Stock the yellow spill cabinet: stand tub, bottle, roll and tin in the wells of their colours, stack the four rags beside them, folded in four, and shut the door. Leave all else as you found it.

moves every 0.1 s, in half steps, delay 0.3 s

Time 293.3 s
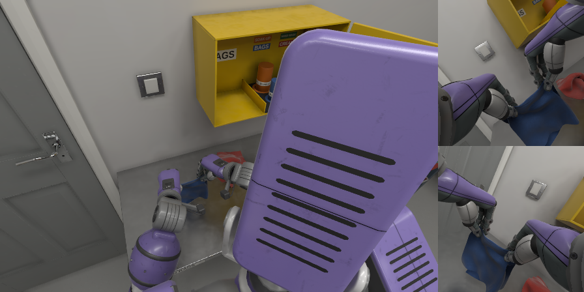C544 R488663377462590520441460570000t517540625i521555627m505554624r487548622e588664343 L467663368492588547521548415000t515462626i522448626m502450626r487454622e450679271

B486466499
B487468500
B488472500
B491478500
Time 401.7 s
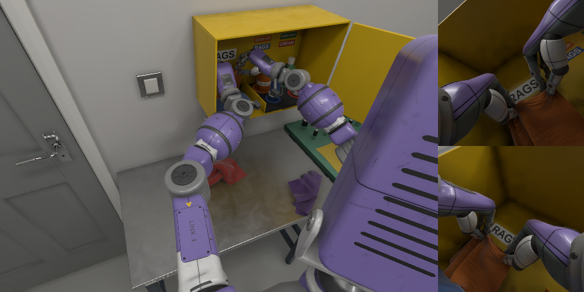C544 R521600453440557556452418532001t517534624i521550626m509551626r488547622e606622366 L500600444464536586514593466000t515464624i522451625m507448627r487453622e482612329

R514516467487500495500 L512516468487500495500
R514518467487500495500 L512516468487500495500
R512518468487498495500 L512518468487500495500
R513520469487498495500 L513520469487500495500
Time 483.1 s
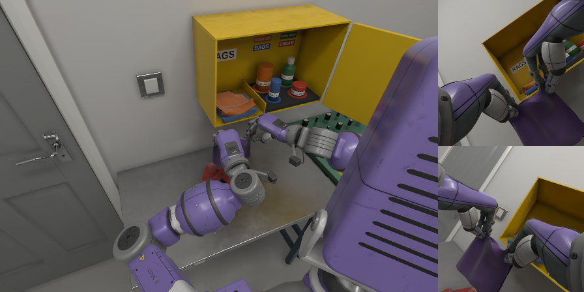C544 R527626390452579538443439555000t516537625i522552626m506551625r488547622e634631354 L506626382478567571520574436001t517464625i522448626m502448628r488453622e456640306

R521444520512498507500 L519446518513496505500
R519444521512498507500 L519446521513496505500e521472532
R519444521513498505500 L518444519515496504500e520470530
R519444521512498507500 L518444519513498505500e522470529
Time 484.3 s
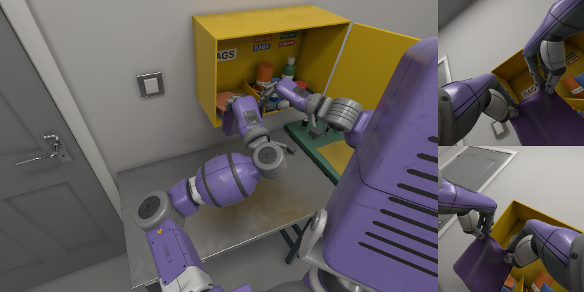C544 R536597401443564551449424540000t516537625i522552626m506551625r488547622e640620353 L515597392468547582516588456000t517463625i522448626m502448628r488453622e469626321

R512468511 L511468512e514482510
R505486504
hold
hold
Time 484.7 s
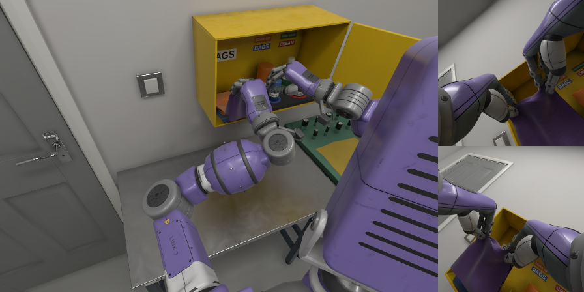C544 R539586405440558555451419533000t516537625i522553626m506551625r488547622e641617353 L519586396464538585514592465000t517463625i522448626m502449627r488453622e473620324

L500500500
hold
hold
hold
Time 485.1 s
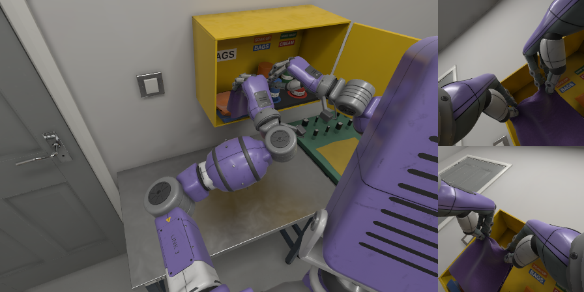C544 R539585405440558555452419533000t516537625i522553626m506551625r488547622e641617353 L519585396465538586514593465000t517463625i522448626m502449627r488453622e473620324

hold
hold
hold
hold
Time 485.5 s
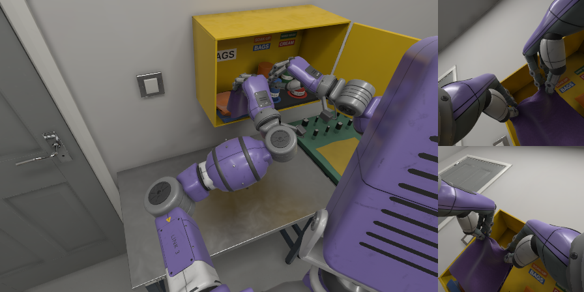C544 R539585405440558555452419533000t516537625i522553626m506551625r488547622e641617353 L519585396465538586514593465000t517463625i522448626m502449627r488453622e473620324

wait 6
R491496526507500503500 L491496526506500501500
R481494551512500504500 L481494551512500504500
R474496566511500505500 L474496566511500505500e494498499
R476494564509500503500 L473496564509500503500e496492501
R475496560507500503500 L475494560507500503500
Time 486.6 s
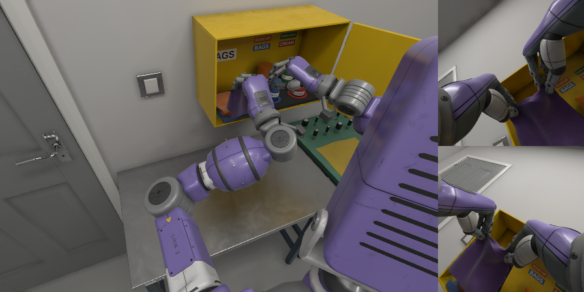C544 R538584408439556557453417531000t516537625i522553626m506551625r488547622e638618354 L518584399464535586514594467000t517463625i522448626m502449627r488453622e473621324

R477496559 L475496560507502503500
R475500560504502502500 L474500561
R475500560 L474502561503500501500
R474502561e462484518 L474500561503500501500e514486507
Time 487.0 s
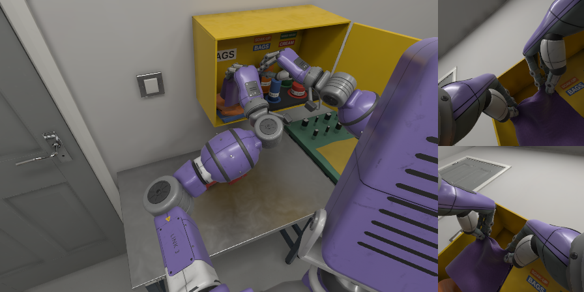C544 R533583421438551559454415526000t517537625i522553626m506551625r488547622e630619359 L513583412463529588511596473000t517463625i522448626m502449627r488453622e473619325

R475502560503500501500 L474502561e514484507
R475500560 L474500561e518484509
R476502562 L475502560e524488510
R479502558501500502500 L477504556503500501500e523486509
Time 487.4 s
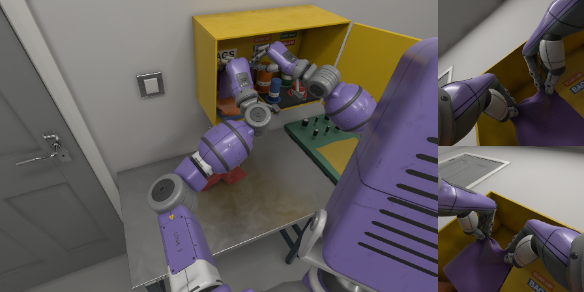C544 R528583434438550560455414525000t517537625i522553626m506551625r488547622e622616363 L508583425463528589511596475000t517463625i522448626m502449627r488453622e476617326

R480504549 L480506549e526488509
R484512537 L482512538
R489514527 L487514528
R495522518499502498500 L492522517497502499500
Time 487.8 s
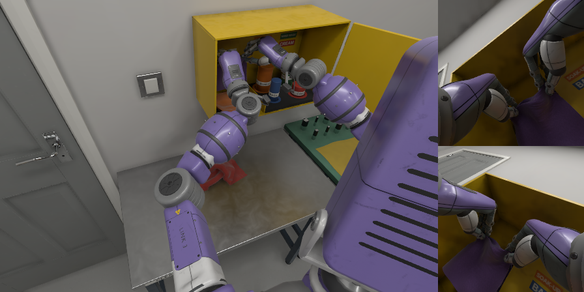C544 R523584446438549561455414524000t517537625i522553626m506551625r488547622e613612366 L503584437463526589510596476000t517463625i522448626m502449627r488453622e481615328

R499526510497502499500 L497524509
R499526503497500499500 L498526501496500498500
R501526497496500498500 L501526497496500498500
R504524492495500496500 L503526493494500499500
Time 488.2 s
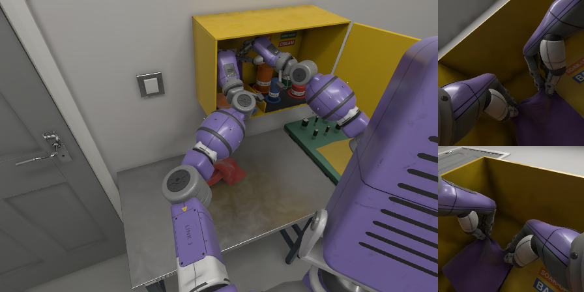C544 R521587451438550561455414524000t517537625i522553626m506551625r488547622e610613367 L501588442464527589510596475000t517463625i522448626m502449627r488453622e483615329

R505526487493500497500 L505524487493500497500
R509524482492500498500 L508522480492500496500
R510520479491500497500 L510520479491500497500
R506512484 L505514487
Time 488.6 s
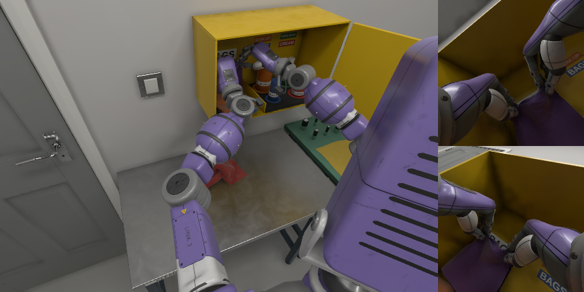C544 R522593450439553559454416527000t517537625i522553626m506551625r488547622e612615366 L501593441464531588511595472000t517463625i522448626m502449627r488453622e482619328

hold
hold
L500500500
hold
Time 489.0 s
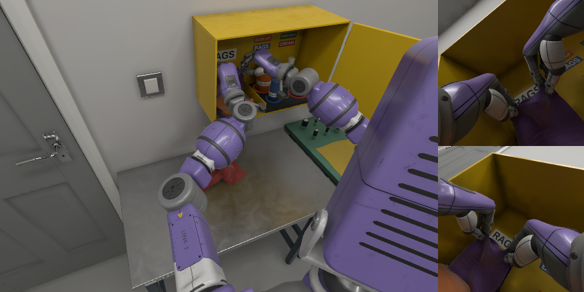C544 R523596446440556557453418531000t516537625i522553626m506551625r488547622e615616365 L502596438465535587513594467000t517463625i522448626m502449627r488453622e480620327

hold
hold
hold
R505504489496500498500 L505506489496498498500
R510510479491500497500 L509510477491498497500e488500496
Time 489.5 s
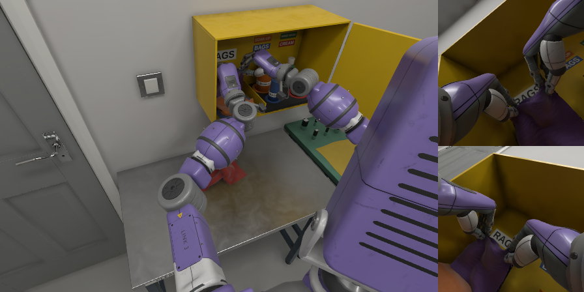C544 R523596446440556557453418531000t516537625i522553626m506551625r488547622e615616365 L502596438465535587513594467000t517463625i522448626m502449627r488453622e480621327

R514514471489500495500 L512514471488500493500
R512514471489500495500e526496492 L510514472489500495500
R511514473489500495500 L509516474489500495500
R512518475489498495500 L510518476489500495500
R512522475489498495500 L510520476489500495500
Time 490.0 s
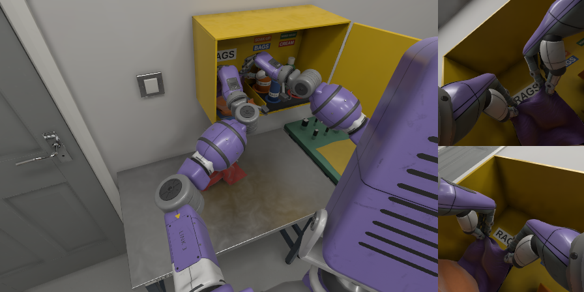C544 R525598443441560554451420535000t516537625i522553626m506551625r488547622e618617365 L504598434465541585516591463000t517463625i522448626m502450627r488453622e478621326

R510520476491500497500 L510518476491500497500
R509520477491500497500 L509520477491500497500
R509522477492500496500 L507522478491500497500
R508522480492500496500 L508522480492500498500
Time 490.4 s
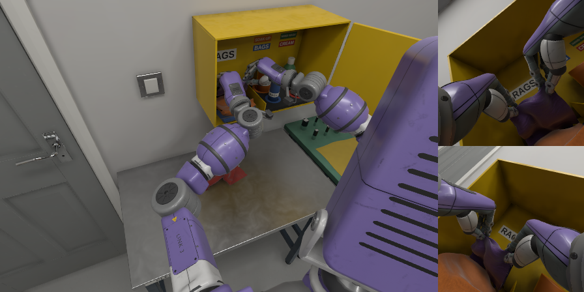C544 R527603437443566549448425541000t516537625i522553626m506551625r488547622e624617362 L507603428467548581519588455000t517463625i522448626m502450627r488453622e476624325

R509522482492500496500 L508522480493498497500
R508522483493500497500 L508522483493498497500
R506524484493500497500 L506524484493500497500e495506496
R507524486493500497500 L505522487493500497500
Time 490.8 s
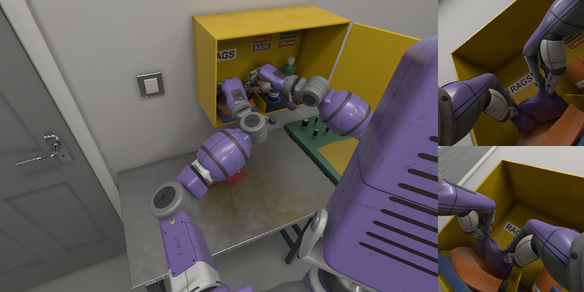C544 R529607432445570545446429546000t516537625i522553626m506551625r488547622e627618361 L508607423468554578520584450000t517463625i522448626m502450627r488453622e475626324

R505522487493498497500 L504522488493500497500
R504514492 L503514493
hold
R500500500
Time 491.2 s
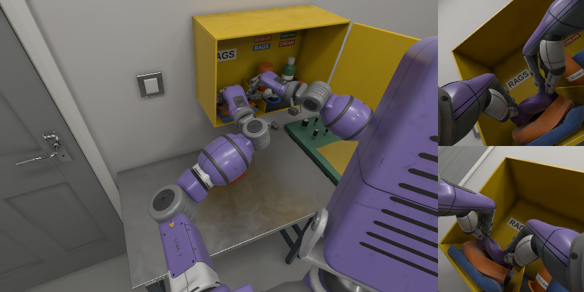C544 R530612429446573542445432549000t516537625i522553626m506551625r488547622e629619360 L510612420469558576522582447000t517463625i522448626m502450627r488453622e475628323

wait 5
R501498502
hold
hold
hold
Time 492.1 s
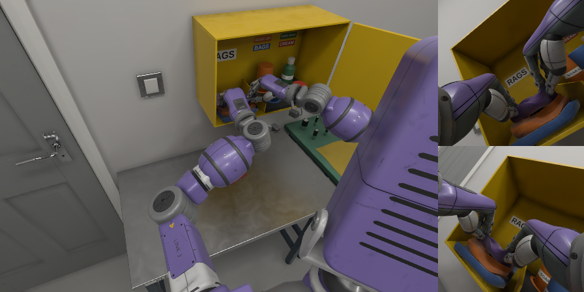C544 R531613428446574540445433549000t516537625i522553626m506551625r488547622e630619359 L510613419469559575522581446000t517463625i522448626m502450627r488453622e474628323

Rt504537481i496475488m499491495r500501500 Lt503463481i496524488m503512493r500499500
Rt501520491i498489495m499500498r499508500 Lt500481491i498507496m502501496r499492500
Rt499499498i499508500m498510500r500513501 Lt498501498i499493499m501490498r500485500
Rt499491500i499511500m498513501r500516500 Lt498510500i499490499m502485500r499485501
Rt499489500i500516499m498513500 Lt498513501i499489498m502487499r501492499
Ri500509499m499507500r500507499 Lt499511502i500491500m501492500r500494499
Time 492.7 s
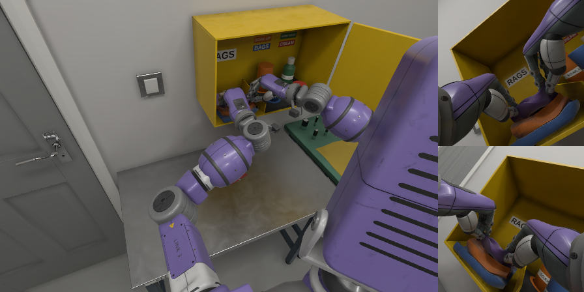C544 R531613428446574540445433549001t516537624i522554627m506553625r487551622e630619359 L510613419469559575522581446000t517461624i522445627m502448626r487449622e474628323

Rt500497500i500503499m500502500 Lt500504501i500496500m500498500
Ri500498500r500501500
Lt500499500
Li500501500
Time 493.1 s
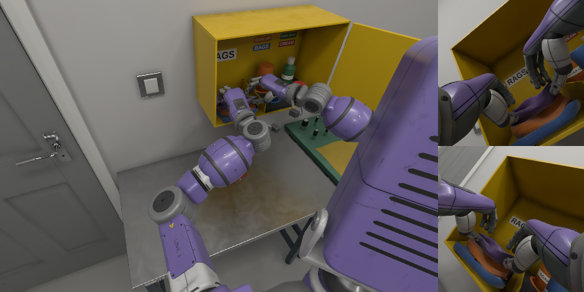C544 R531613428446574540445433549024t515528624i521567625m504566625r487565622e630619359 L510613419469559575522581446024t515472624i521434625m504434625r487436621e474628323

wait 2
R504498492 L503496491
R508494483 L508492483
R512490478 L509490477
R510488476497500499500 L508488476499502498500
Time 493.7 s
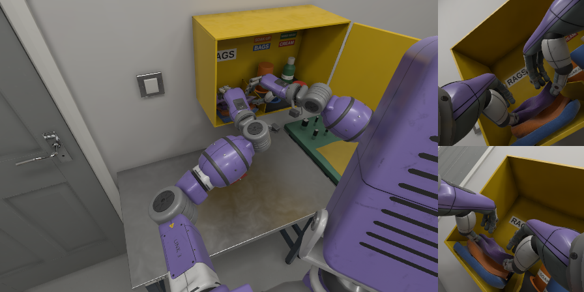C544 R531613428446574540445433549023t515528624i521565626m504566625r487566622e630619359 L510613419469559575522581446022t515472625i521435625m504435625r487434621e474628323

R512486475496500498500 L507486474495502496500
R514480471493500497500 L506482469491502494500
R518478469491502497500 L507478464490504492500e490484499
R520476469488502496500 L505474461489506491500
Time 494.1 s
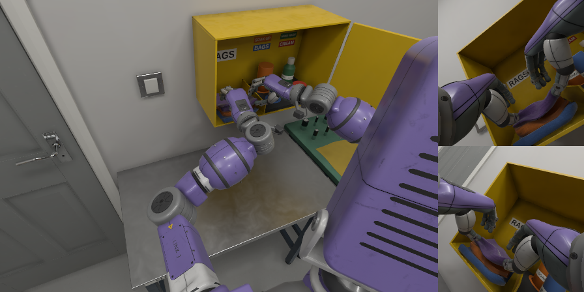C544 R533611423447575540444434550023t515528624i521565626m504566625r487566622e633618358 L512611414471560574523580444022t515472625i521435625m504435625r487434621e473628323

R523474470486506493500 L499470460485506488500
R526470470482510491500 L495470460481506486500
R530470473478514488500 L491470458479506483500
R531468474473516489500 L487468456479508480500
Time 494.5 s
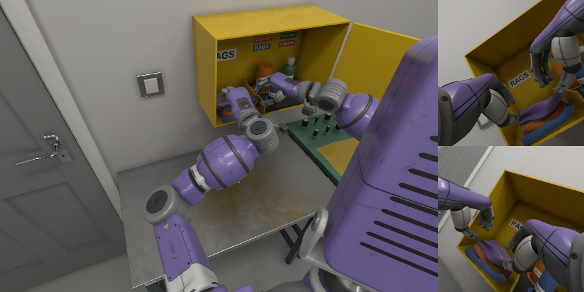C544 R537606417450579535444440556023t515528624i521565626m504566625r487566622e636614356 L513606406477568570526573437022t515472625i521435625m504435625r487434621e471625322

R532468476473518489500 L484466455478508478500e477464494
R529470478475518488500 L483470461479508480500e470456491
R520480487483512492500 L489480473485504488500e479466495
Re498486501 L495492489
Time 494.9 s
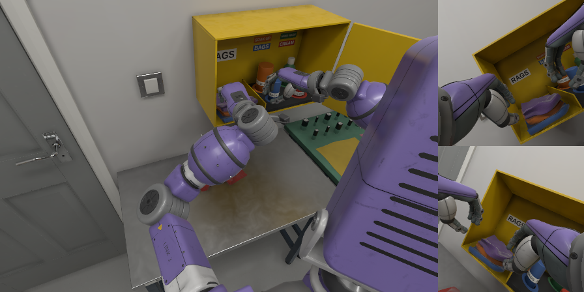C544 R544600411459588525447454572023t515528624i521565626m504566625r487566622e636608356 L511600397491579560531560426022t515472625i521435625m504435625r487434621e468621322

hold
R501500502
hold
hold
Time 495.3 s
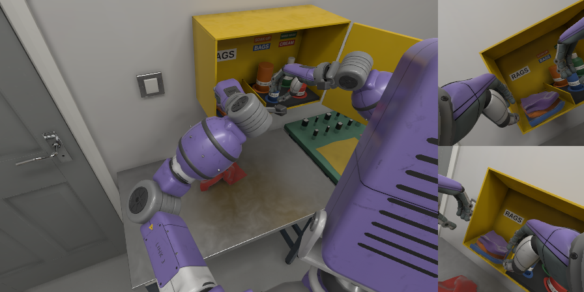C544 R547598409463591521450462578023t515528624i521565626m504566625r487566622e636605357 L510598393496584555533553422022t515472625i521435625m504435625r487434621e465617321

hold
B499502500
B498508500
B496514500
B494521500
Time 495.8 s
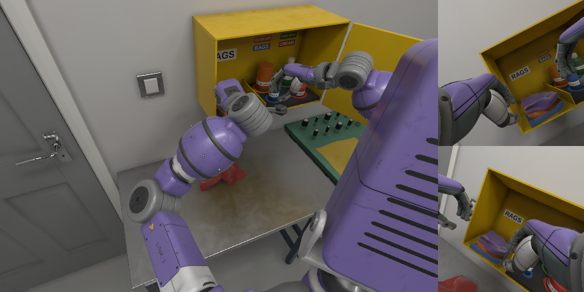C544 R547598409463591521450462578023t515528624i521565626m504566625r487566622e636605357 L510598393496584555533553422022t515472625i521435625m504435625r487434621e465617321

B492526501
B490531501
B490534501
B489536500
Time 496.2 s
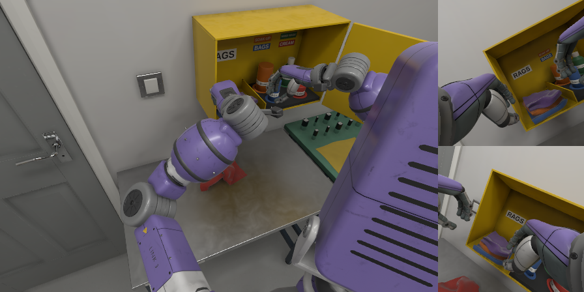C544 R542598405463591521450462577023t515528624i521565626m504566625r487566622e629605352 L505598389496584555533553422022t515472625i521435625m504435625r487434621e459617316

B489538501
B488538501
B489536501
B489535500
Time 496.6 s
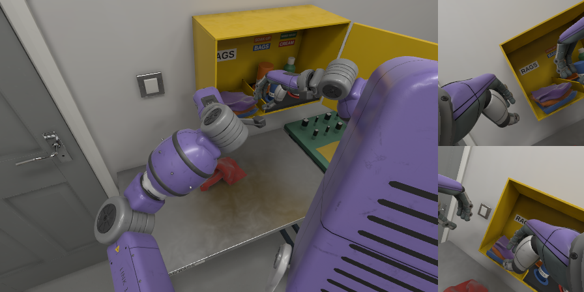C544 R532598397463591521449462577023t515528624i521565626m504566625r487566622e620605345 L495598381496584555533553422022t515472625i521435625m504435625r487434621e450617309

B491532500
B491529501
B493524501
B494519501
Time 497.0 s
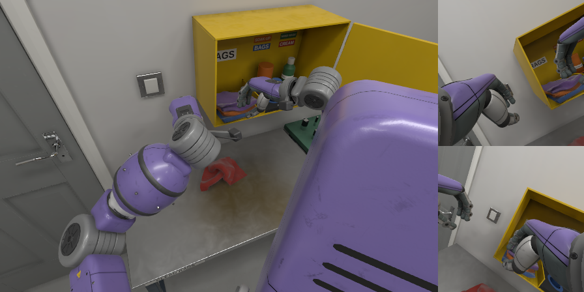C544 R518598386463591521449462577023t515528624i521565626m504566625r487566622e605605333 L481598370496584555533553422022t515472625i521435625m504435625r487434621e435617297

B496512500
B498506500
hold
hold
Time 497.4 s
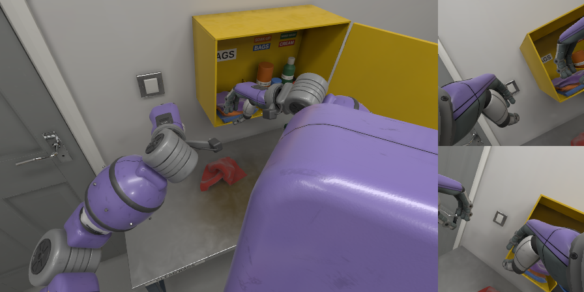C544 R510597380463591521449462577023t515528624i521565626m504566625r487566622e599605328 L473598364496584555533553422022t515472625i521435625m504435625r487434621e429617292

hold
hold
R502536499497502495500t500499500i500502500m500501500r500502500 L494522487501504497500t500501500i500499500m500499500r500499500
R503572501494506492500t500498500 L490546478500506493500t500507500i500493500m500493500r500493500
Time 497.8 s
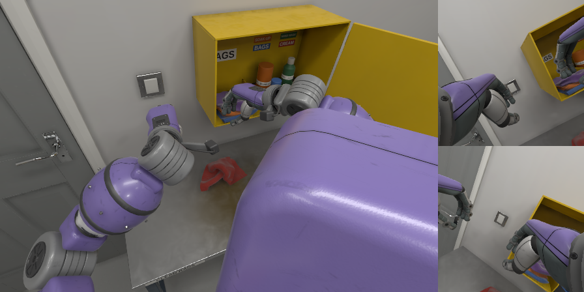C544 R509598379463591520449462577023t515528624i521565626m504566625r487566622e598605327 L472598363495584555533553422022t515472625i521435625m504435625r487434621e428617291

R503594501492508488500 L485560474499508491500t500509500i500491500m500491500r500491500
R503592501492508488500m500501500 L485558474499508491500
R504590502491506489500 L487556473499508491500
R505592504492506491500 L487558473499508491500
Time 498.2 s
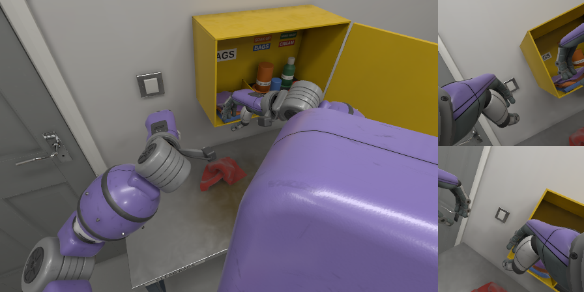C544 R510607379467592519450466579025t515527624i521567626m504567625r487567622e600608327 L471604360500584555532552421029t515475625i521431625m504431625r487430621e424624287

R508588512493508490500e505518497 L487558473500508493500e469546454
R510586518492508488500 L487558473500506493500e468544449
R512582525492506488500 L487556473501506490500
R516586530491506489500 L487558473501508490500
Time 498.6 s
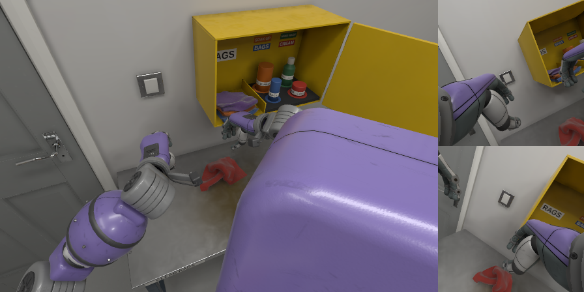C544 R511626379474596515452474584026t515526624i521567626m504567625r487568622e601614326 L468615355508584554531550419040t515481625i521426625m504426625r487425621e418635278

R519584535493508490500 L488560475499508491500
R518580538493508490500 L487558473499508491500
R520578540493508490500 L487556473499508491500
R520582540493508490500 L487558473500508493500
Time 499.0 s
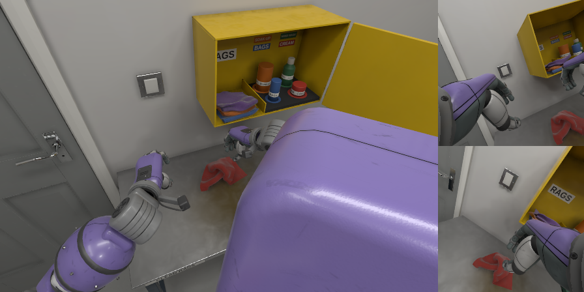C544 R514643385482598510454483587026t515526624i521567626m504567625r487568622e600618326 L466627349516583554530548418040t515481625i521426625m504426625r487425621e413644267

R518580538493506490500 L488556475500508493500e478522431
R517578539493506490500 L485558474499508491500
R517576544493506490500 L487558473499508491500
R515568548496506493500 L487558473501508490500
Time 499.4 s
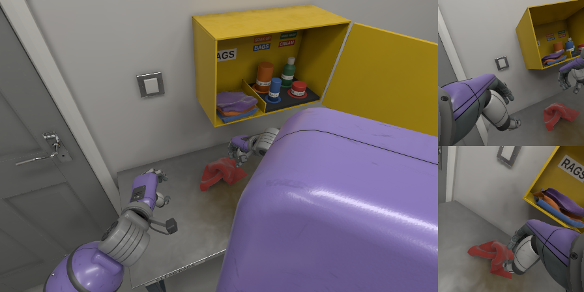C544 R518658392489599506458490590026t515526624i521567626m504567625r487568622e597622327 L464637344522582553528547416040t515481625i521426625m504426625r487425621e410650257

R514562553497504495500e466514513 L488558475502508492500
R511556560 L487560473499508491500
R507548565501502497500 L487558473499508491500
R507546565 L485556474499508491500
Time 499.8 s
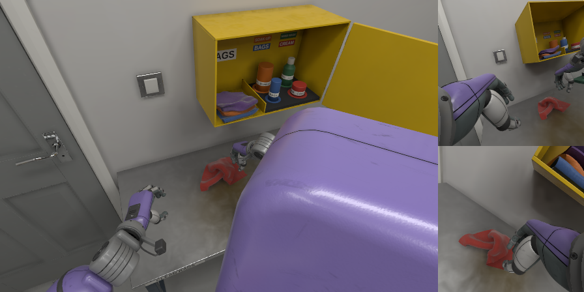C544 R522675402496600501461497592026t515526624i521567626m504567625r487568622e590627330 L461651338531580551526545414040t515481625i521426625m504426625r487425621e406654238

R507542568 L487558473500508493500
R506538563 L489554476500506493500
R502524542 L493534486501504494500
L496514493
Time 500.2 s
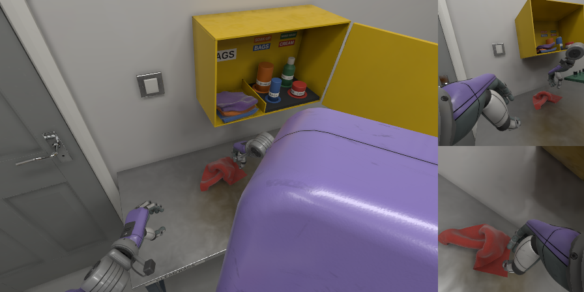C544 R524685414498600500462499592026t515526624i521567626m504567625r487568622e578630333 L459662333539578549523543413040t515481625i521426625m504426625r487425621e404654225

hold
hold
hold
hold
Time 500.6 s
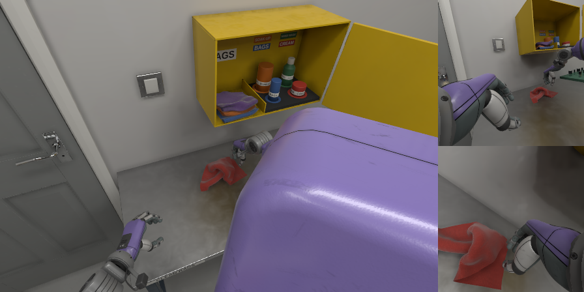C544 R524689422497600500462499592026t515526624i521567626m504567625r487568622e571631335 L457668330542577548523543412040t515481625i521426625m504426625r487425621e404653221

R500520500
R500538500
R498548501
R498542504
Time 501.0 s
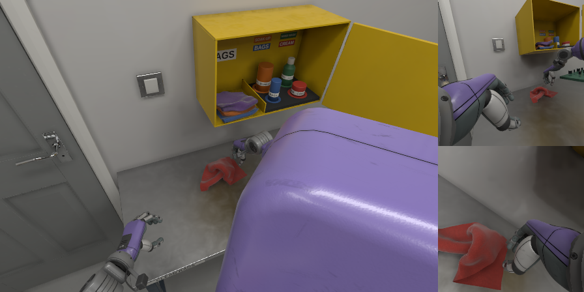C544 R524690422497600501462498592026t515526624i521567626m504567625r487568622e571632334 L457668330542577548523543412040t515481625i521426625m504426625r487425621e404653221

R499536503
R498530501
R500524500
R500520500
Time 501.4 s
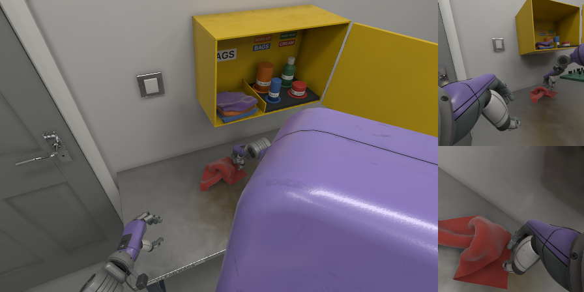C544 R524699422497600501462498592026t515526624i521567626m504567625r487568622e567635334 L457668330542577548523543412040t515481625i521426625m504426625r487425621e404653221

hold
hold
hold
R502506484500502500500
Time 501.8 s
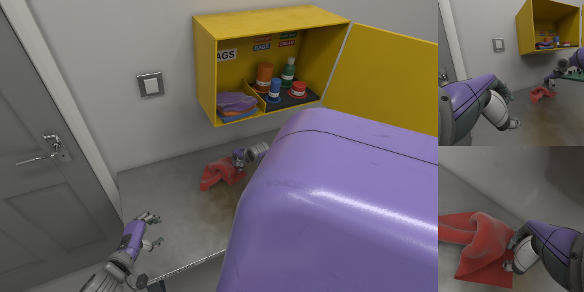C544 R524702422497600501462498592026t515526624i521567626m504567625r487568622e565637334 L457668330542577548523543412040t515481625i521426625m504426625r487425621e404653221

R505506468500504500500
R508506458500504500500t500500501e564500488
R509506456500506500500t499499501e560498489
R507506449498506501500
